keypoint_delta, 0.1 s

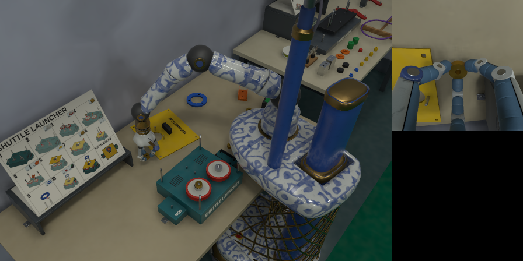R -216 1228 1102, 0 100 0, -99 0 -14, 22, tips 0 -19 147, 18 10 146, -16 9 147. Base. Camera 2022, 0 70 71, 100 0 0

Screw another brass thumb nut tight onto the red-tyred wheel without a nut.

R499451500487499498516499502t500509497i490494495m511493494
